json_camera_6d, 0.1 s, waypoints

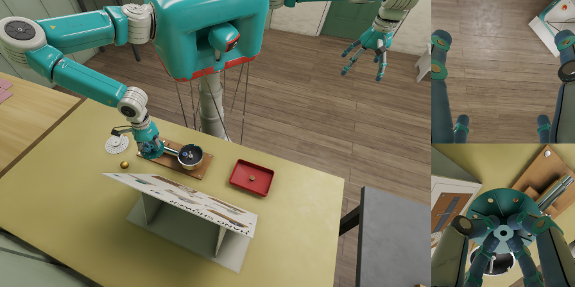R -231 11 817, 2 59 81, 50 -70 50, 16, tips 0 -14 123, 15 0 123, 0 15 123, -14 0 123. L 483 -260 755, 2 58 81, -90 37 -24, 126, tips 0 73 123, 73 0 123, 0 -73 123, -73 0 123. Base. Camera 792, -2 -59 -81
{"right": {"position": [-0.231, 0.011, 0.817], "rotation": [-0.864, -0.395, 0.311, 0.503, -0.702, 0.505], "gripper": 0.016, "thumb": [0.000, -0.014, 0.123], "index": [0.015, 0.000, 0.123], "middle": [0.000, 0.015, 0.123], "ring": [-0.014, 0.000, 0.123]}, "left": {"position": [0.483, -0.260, 0.755], "rotation": [0.441, 0.724, -0.531, -0.897, 0.368, -0.244], "gripper": 0.126, "thumb": [0.000, 0.073, 0.123], "index": [0.073, 0.000, 0.123], "middle": [0.000, -0.073, 0.123], "ring": [-0.073, 0.000, 0.123]}, "base": [0.000, 0.000, 0.000]}

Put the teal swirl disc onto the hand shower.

{"right": {"position": [-0.141, 0.002, 0.821], "rotation": [-0.860, -0.399, 0.318, 0.510, -0.697, 0.504], "gripper": 0.001, "thumb": [0.000, -0.004, 0.118], "index": [0.001, 0.000, 0.115], "middle": [-0.002, -0.001, 0.115], "ring": [-0.003, 0.000, 0.116]}, "left": {"position": [0.483, -0.260, 0.755], "rotation": [0.430, 0.728, -0.534, -0.902, 0.360, -0.237], "gripper": 0.126, "thumb": [0.000, 0.073, 0.123], "index": [0.073, 0.000, 0.123], "middle": [0.000, -0.073, 0.123], "ring": [-0.073, 0.000, 0.123]}, "base": [0.000, 0.000, 0.001]}
